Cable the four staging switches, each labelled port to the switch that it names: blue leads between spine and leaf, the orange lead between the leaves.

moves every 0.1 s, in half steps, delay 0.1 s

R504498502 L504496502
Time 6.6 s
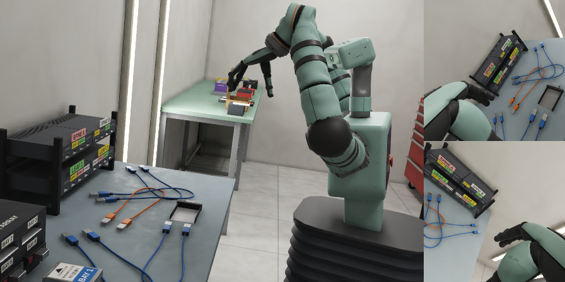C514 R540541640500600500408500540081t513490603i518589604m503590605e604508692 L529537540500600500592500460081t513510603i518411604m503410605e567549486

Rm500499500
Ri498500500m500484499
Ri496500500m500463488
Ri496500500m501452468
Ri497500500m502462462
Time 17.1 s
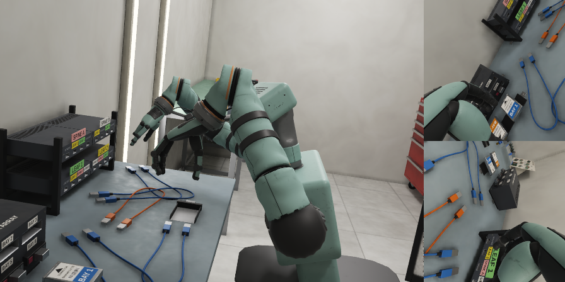C514 R454594602457588519461500408038t513504604i513573605m505537563e515592667 L490574473499598482594495467057t513495605i518427605m504425605e543578429

R460538511503466512500t500502500i500498500 L468506523480528515500t500498500i500501500m500501500
R460538511503466514500t500507499i500492499 L466506522480528515500t500494500i500504500m500503500
R458540510503466514500t500497500i500504500 L464506522483528514500t500502500i500499500m500502500
R460542511501466513500m500500501 L466506522485528515500
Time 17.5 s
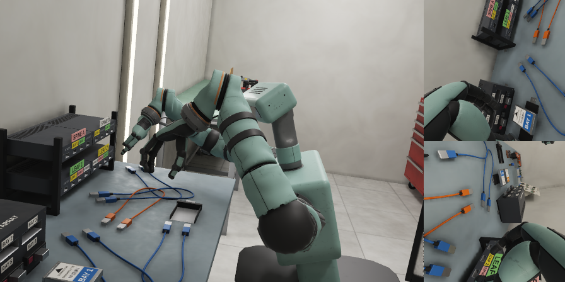C514 R444603604445583507487500401024t513514604i513564605m505537562e512604666 L481575478483593468585497447042t513487604i518433605m504431605e539578430

R466544509500464515500 L467506521487526516500i500499500m500501500
R470546509500466515500 L467504521490518513500
R474550509498466514500 L470504520495508507500
R479554508498466514500 L482502512499504502500
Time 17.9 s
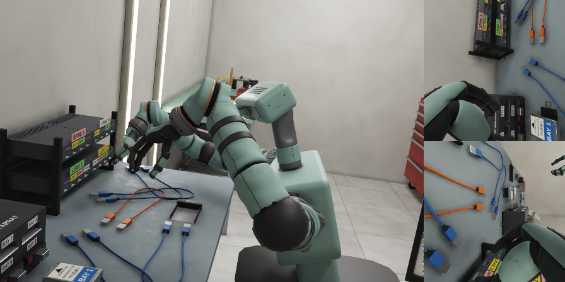C514 R435613605437577491513500401026t513513604i513566605m505537563e511615663 L472577482468587463574499433040t513487604i518434605m504434605e537577431

R486554507499468513500
R496548505499478508500
R501542503498488506500
R502524501
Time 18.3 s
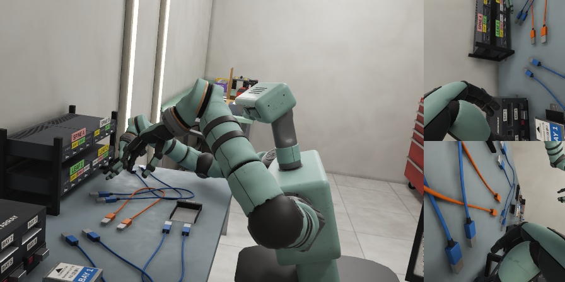C514 R431626606435572475535500407026t513513604i513566605m505537563e510625659 L469578483467587464573500432040t513487604i518434605m504434605e536577432

R503506499
R504496502500500500500 L504496502
hold
hold
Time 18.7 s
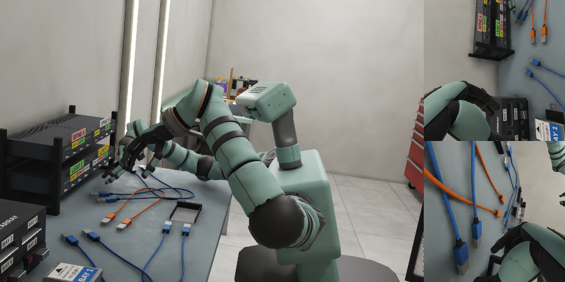C514 R431628606434570474537500407026t513513604i513566605m505537563e511626659 L469578483467587464573500432040t513487604i518434605m504434605e536577432

hold
hold
Re499494502
Re501486507
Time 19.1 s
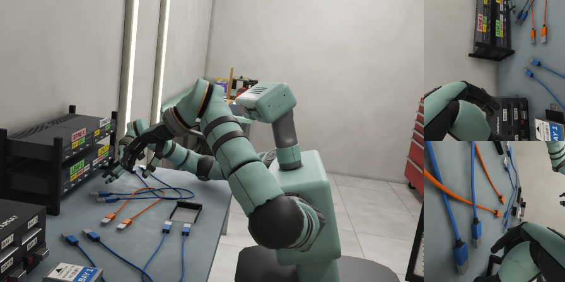C514 R431628606434570474537500407026t513513604i513566605m505537563e511626659 L470578483467587464573500432040t513487604i518434605m504434605e536577432

Re500480509
hold
hold
R501498503
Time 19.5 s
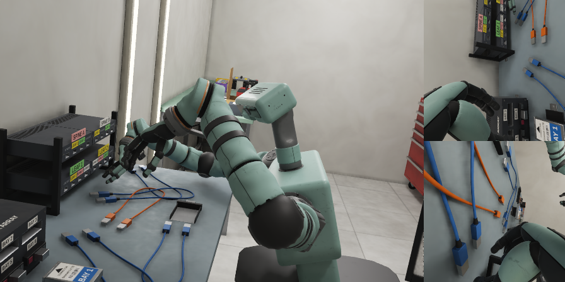C514 R431627606434570474537500407026t513513604i513566605m505537563e512623661 L470577483466587464573500432040t513487604i518434605m504434605e536577432

hold
R502498501
Re499492502
R503496499e504470515
